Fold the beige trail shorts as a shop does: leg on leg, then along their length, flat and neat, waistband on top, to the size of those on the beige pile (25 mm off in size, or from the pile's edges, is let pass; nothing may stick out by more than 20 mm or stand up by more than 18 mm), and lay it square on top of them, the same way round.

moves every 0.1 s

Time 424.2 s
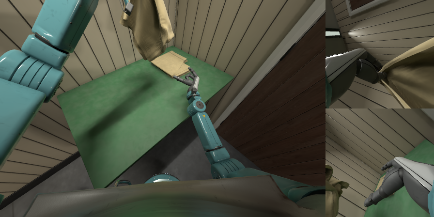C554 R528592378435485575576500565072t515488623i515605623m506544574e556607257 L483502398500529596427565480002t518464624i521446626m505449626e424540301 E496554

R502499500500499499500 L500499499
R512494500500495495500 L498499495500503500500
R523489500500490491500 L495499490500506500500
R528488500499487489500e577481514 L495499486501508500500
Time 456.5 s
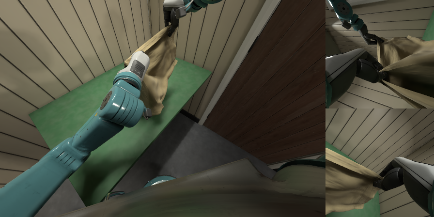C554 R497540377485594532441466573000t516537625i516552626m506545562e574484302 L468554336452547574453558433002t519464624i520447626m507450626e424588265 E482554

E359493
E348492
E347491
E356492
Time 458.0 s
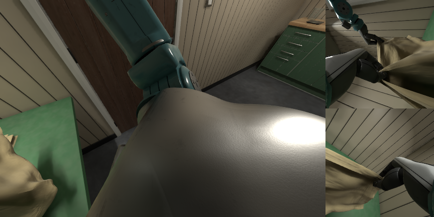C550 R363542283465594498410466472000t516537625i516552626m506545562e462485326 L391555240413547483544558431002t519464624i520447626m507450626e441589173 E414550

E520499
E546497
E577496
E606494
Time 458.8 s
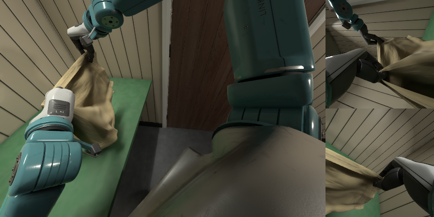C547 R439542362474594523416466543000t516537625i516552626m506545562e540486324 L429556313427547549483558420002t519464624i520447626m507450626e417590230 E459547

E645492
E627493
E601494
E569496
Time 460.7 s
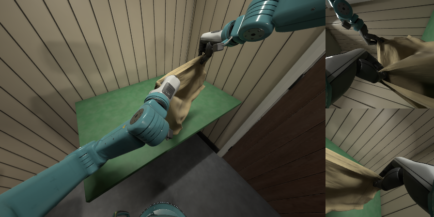C545 R541543369496594535465466587000t516537625i516552626m506545562e592487274 L500556338477547585435558451002t519465625i521447626m507450626e438590283 E500545

B470453539
B468449542
B466446544
B465444546
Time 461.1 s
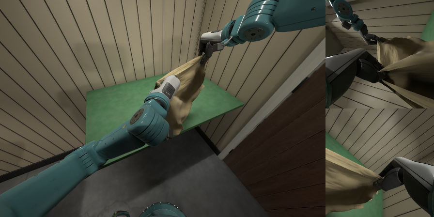C545 R541543369496594535465466587000t516537625i516552626m506545562e592487274 L500556338477547585435558451002t519465625i521447626m507450626e438591283 E500545

B464442547
B464442547
B464442547
B465443546
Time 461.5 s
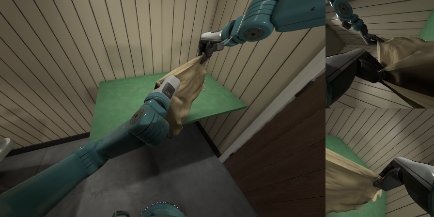C545 R541543369496594535465466587000t516537625i516552626m506545562e592487274 L500556338477547585435558451002t519465625i521447626m507450626e438591284 E500545

B466445544
B467449542
B470453539
B473457535
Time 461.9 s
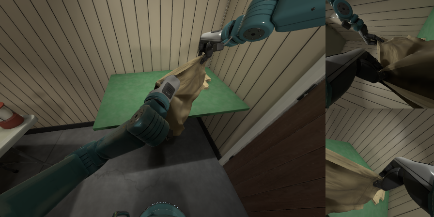C545 R541543369496594535465466587000t516537625i516552626m506545562e592487274 L500556338477547585435558451002t519465625i521447626m507450626e438591284 E500545

B475461531
B478467527
B483473522
B487480517
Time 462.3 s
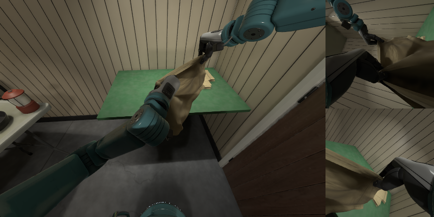C545 R541543369496594535465466587000t516537625i516552626m506545562e591487275 L500556338477547585435558451002t519465625i521447626m507450626e437591284 E500545

B491487512
B495494506
hold
hold
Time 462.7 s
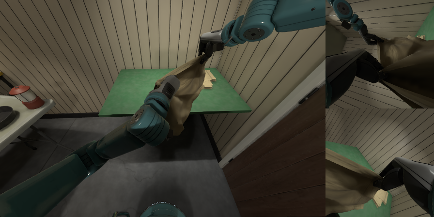C545 R541543369496594535465466587000t516537625i516552626m506545562e592487274 L500556338477547585435558451002t519465625i521447626m507450626e438591284 E500545

hold
hold
hold
hold
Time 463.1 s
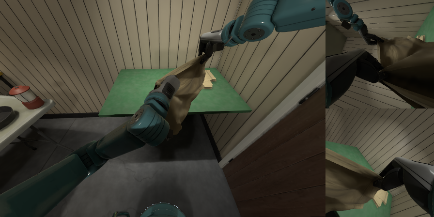C545 R541543369496594535465466587000t516537625i516552626m506545562e592487274 L500556338477547585435558451002t519465625i521447626m507450626e438590283 E500545

hold
hold
hold
hold
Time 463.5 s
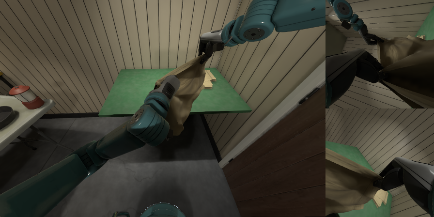C545 R541543369496594535465466587000t516537625i516552626m506545562e592487274 L500556338477547585435558451002t519465625i521447626m507450626e438591283 E500545

hold
hold
hold
hold
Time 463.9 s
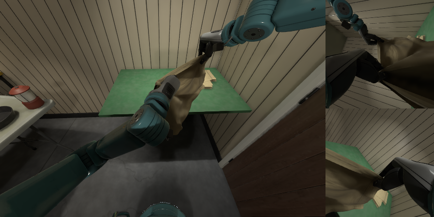C545 R541543369496594535465466587000t516537625i516552626m506545562e592487274 L500556338477547585435558451002t519465625i521447626m507450626e438591283 E500545

hold
hold
hold
hold
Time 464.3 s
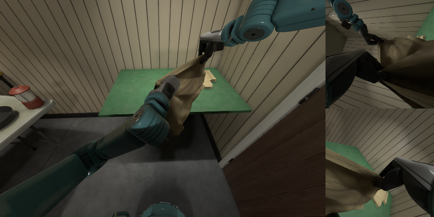C545 R541543369496594535465466587000t516537625i516552626m506545562e592487274 L500556338477547585435558451002t519465625i521447626m507450626e438591283 E500545

hold
hold
hold
hold
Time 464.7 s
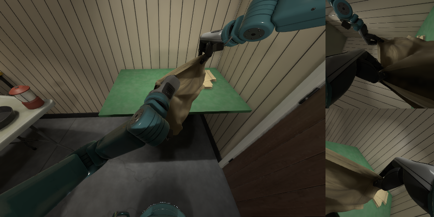C545 R541543369496594535465466587000t516537625i516552626m506545562e592487274 L500556338477547585435558451002t519465625i521447626m507450626e438591283 E500545

hold
hold
hold
hold
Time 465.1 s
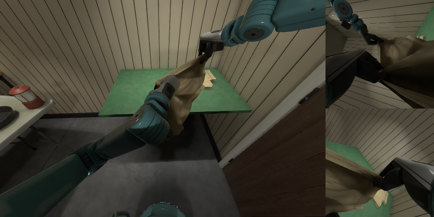C545 R541543369496594535465466587000t516537625i516552626m506545562e592487274 L500556338477547585435558451002t519465625i521447626m507450626e438591283 E500545

hold
hold
hold
hold
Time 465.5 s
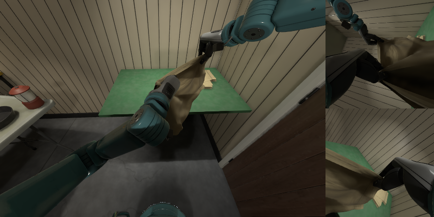C545 R541543369496594535465466587000t516537625i516552626m506545562e592487274 L500556338477547585435558451002t519465625i521447626m507450626e438591283 E500545

hold
hold
hold
hold
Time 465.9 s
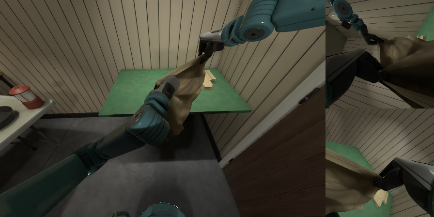C545 R541543369496594535465466587000t516537625i516552626m506545562e592487274 L500556338477547585435558451002t519465625i521447626m507450626e438591283 E500545

hold
hold
hold
hold
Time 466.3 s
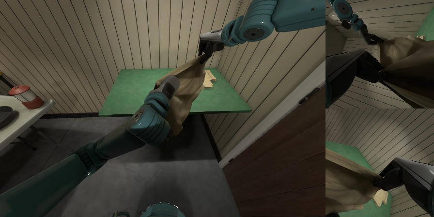C545 R541543369496594535465466587000t516537625i516552626m506545562e592487274 L500556338477547585435558451002t519465625i521447626m507450626e438591283 E500545

hold
hold
hold
hold
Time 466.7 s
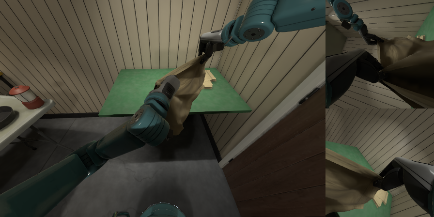C545 R541543369496594535465466587000t516537625i516552626m506545562e592487274 L500556338477547585435558451002t519465625i521447626m507450626e438591283 E500545

hold
hold
hold
hold
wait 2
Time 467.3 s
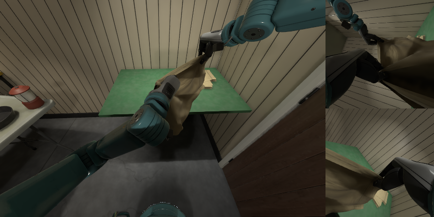C545 R541543369496594535465466587000t516537625i516552626m506545562e592487274 L500556338477547585435558451002t519465625i521447626m507450626e438591283 E500545

hold
hold
R498496494500503499500e501499498 L498505499
R496492489500505498500e503498496 L497510498
R494490486501506498500e503498495 L496512497
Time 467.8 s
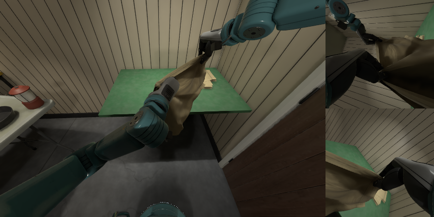C545 R540542367498594535468466589000t516537625i516552626m506545562e592486273 L500559338477547585435558451002t519465625i521447626m507450626e436592282 E500545

R494491486501507498500e502499497 L496512497
R494491486500507497500e501499498 L497512498
R494491486500506497500e500499499 L498512499
R493491485500506498500e499499499 L499512500
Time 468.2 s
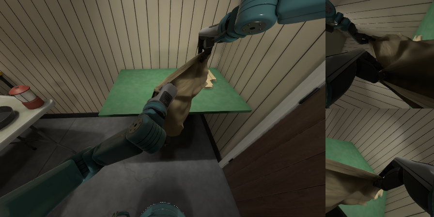C545 R537538361505593536475467591000t516537625i516552626m506545562e593486272 L499564337477547585435558451002t519465625i521447626m507450626e433594279 E500545

R492491485501507498500e498499500 L500512500
R491491485501507497500e497499501 L500512501
R491491484500506497500e496498502 L499512501
R491492484500506498500e495498502 L499512501
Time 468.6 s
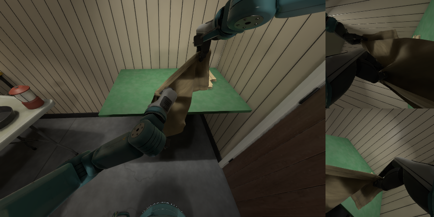C545 R534535354512593536483466593000t515537625i517552626m506545562e592485272 L499568338477547585435558451002t519465625i521447626m507450626e432596277 E500545

R490492484500506498500e493499503 L500511501
R490493484500507498500e492500505 L501511501
R490493484500507497500e490498505 L500510501
R489493484501506497500 L500510501
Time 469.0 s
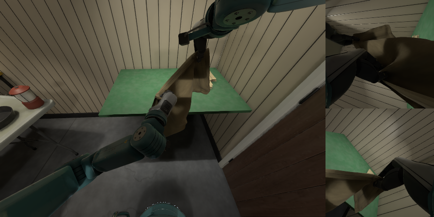C545 R530532347519592535491466594000t515537625i517552626m506545562e588485274 L499572338477547586435558451002t519465625i521447626m507450626e430597275 E500545

R488494484501506498500 L501510501
R489495484500507498500 L502509502
R489495485500506498500 L502509502
R493495491500504499500
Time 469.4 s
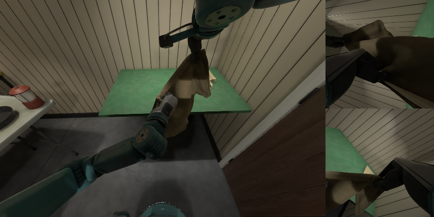C545 R525531341525591533499466594000t515537625i517552626m506545562e581481274 L500575338477546586435558451002t519465625i521447626m507450626e431598274 E500545

hold
R500498499500500500500
R500498500
hold
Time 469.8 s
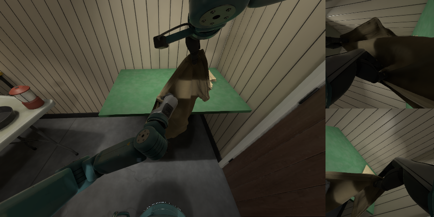C545 R524531340526591533500466594000t515537625i517552626m506545562e579481274 L500575338478546586435558451002t519465625i521447626m507450626e431598274 E500545

hold
hold
L500500500500500500500
hold
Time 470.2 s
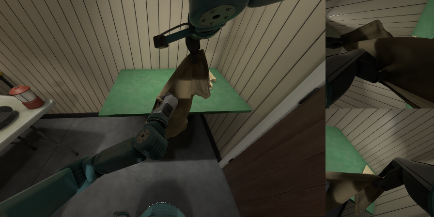C545 R524531340526591533500466594000t515537625i517552626m506545562e579481274 L500575338478546586435559452002t519465625i521447626m507450626e431598274 E500545

hold
hold
hold
Lt500472488i499516493m498509495
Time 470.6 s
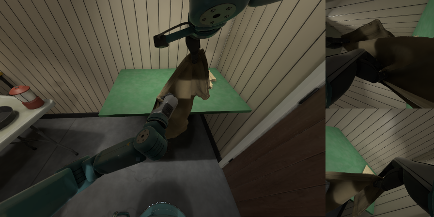C545 R524531340526591533500466594000t515537625i517552626m506545562e579481274 L500575338478546586435559452002t519465625i521447626m507450626e431598274 E500545

Lt498491496i500499499m498494500
Lt496509500i499484501m498483500
Lt496514500i498485500m498478501
R500499499 Lt496518501i498482499m498482499
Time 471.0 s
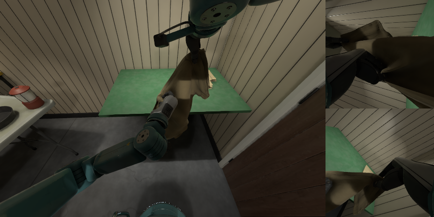C545 R525530340526591533500466594000t515537625i517552626m506545562e579481274 L500575338478546586435558451019t516470624i521436626m505436626e430598274 E500545

Lt498513500i500491499m499491499
Lt500504500i500496499m500498499
Lt500499500
Li500501500m500501500
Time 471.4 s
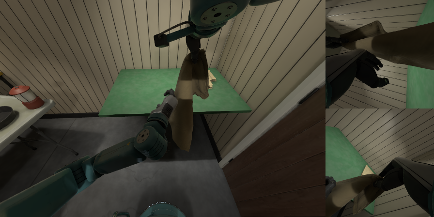C545 R525530340526591533500466594000t515537625i517552626m506545562e579481274 L500575338478546586435558451038t515480624i521428625m504427625e431598274 E500545

Lm500501500
Lt500499500
hold
hold
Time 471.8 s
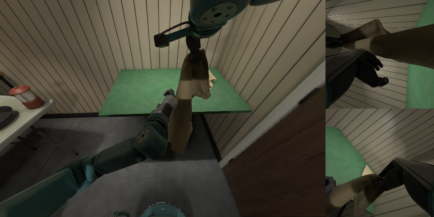C545 R525530340526591533500466594000t515537625i517552626m506545562e579481274 L500575338478546586435558451036t515478625i521428625m504428625e431598274 E500545

hold
hold
hold
hold
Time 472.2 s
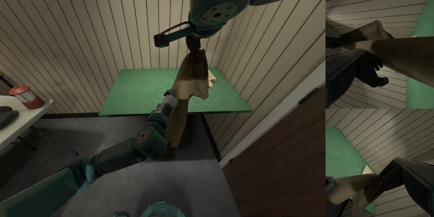C545 R525530340526591533500466594000t515537625i517552626m506545562e579481274 L500575338478546586435558451036t515478625i521428625m504428625e431598274 E500545

hold
hold
hold
hold
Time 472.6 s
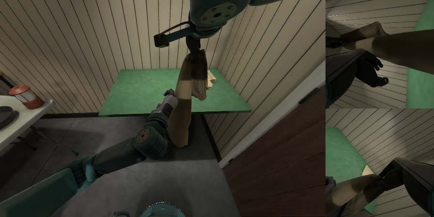C545 R525530340526591533500466594000t515537625i517552626m506545562e579481274 L500575338478546586435558451036t515478625i521428625m504428625e431598274 E500545

hold
hold
hold
hold
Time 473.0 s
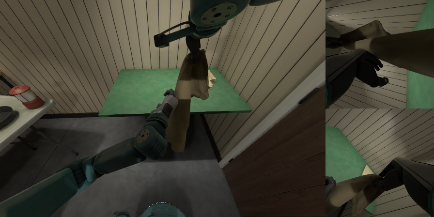C545 R525530340526591533500466594000t515537625i517552626m506545562e579481274 L500575338478546586435558451036t515478625i521428625m504428625e431598274 E500545

hold
hold
hold
hold
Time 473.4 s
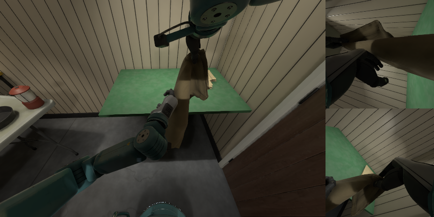C545 R525530340526591533500466594000t515537625i517552626m506545562e579481274 L500575338478546586435558451036t515478625i521428625m504428625e431598274 E500545

hold
hold
hold
hold
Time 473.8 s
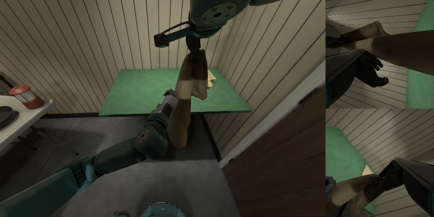C545 R525530340526591533500466594000t515537625i517552626m506545562e579481274 L500575338478546586435558451036t515478625i521428625m504428625e431598274 E500545

hold
hold
hold
hold
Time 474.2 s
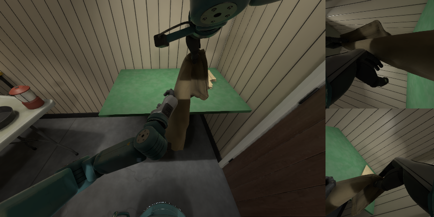C545 R525530340526591533500466594000t515537625i517552626m506545562e579481274 L500575338478546586435558451036t515478625i521428625m504428625e431598274 E500545

hold
hold
hold
hold
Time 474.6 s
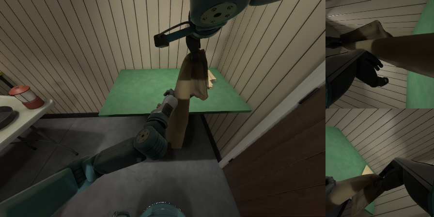C545 R525530340526591533500466594000t515537625i517552626m506545562e579481274 L500575338478546586435558451036t515478625i521428625m504428625e431598274 E500545

hold
hold
hold
hold
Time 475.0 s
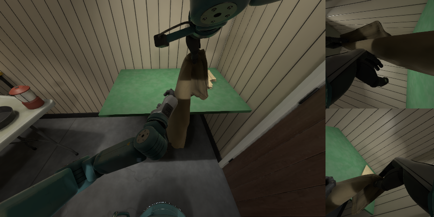C545 R525530340526591533500466594000t515537625i517552626m506545562e579481274 L500575338478546586435558451036t515478625i521428625m504428625e431598274 E500545

hold
hold
hold
hold
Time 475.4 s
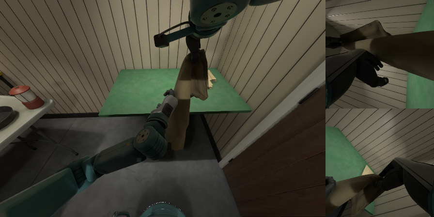C545 R525530340526591533500466594000t515537625i517552626m506545562e579481274 L500575338478546586435558451036t515478625i521428625m504428625e431598274 E500545

hold
hold
hold
hold
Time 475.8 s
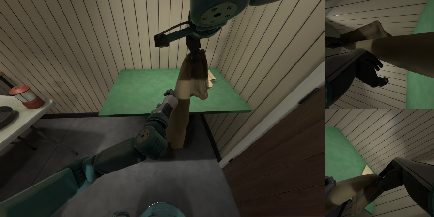C545 R525530340526591533500466594000t515537625i517552626m506545562e579481274 L500575338478546586435558451036t515478625i521428625m504428625e431598274 E500545

hold
hold
hold
hold
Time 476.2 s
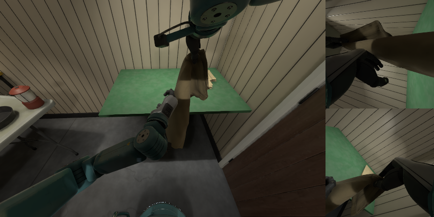C545 R525530340526591533500466594000t515537625i517552626m506545562e579481274 L500575338478546586435558451036t515478625i521428625m504428625e431598274 E500545

hold
hold
hold
hold
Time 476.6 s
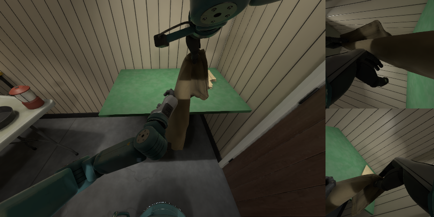C545 R525530340526591533500466594000t515537625i517552626m506545562e579481274 L500575338478546586435558451036t515478625i521428625m504428625e431598274 E500545

hold
hold
hold
hold
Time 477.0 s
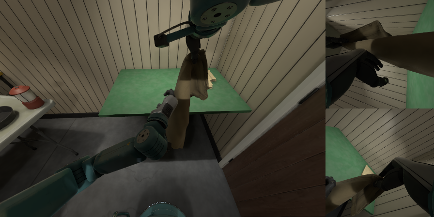C545 R525530340526591533500466594000t515537625i517552626m506545562e579481274 L500575338478546586435558451036t515478625i521428625m504428625e431598274 E500545

hold
hold
hold
hold
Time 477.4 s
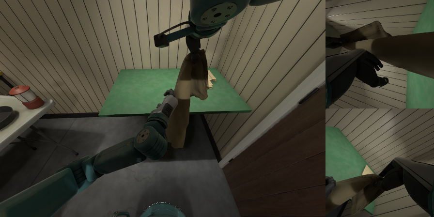C545 R525530340526591533500466594000t515537625i517552626m506545562e579481274 L500575338478546586435558451036t515478625i521428625m504428625e431598274 E500545

hold
hold
hold
hold
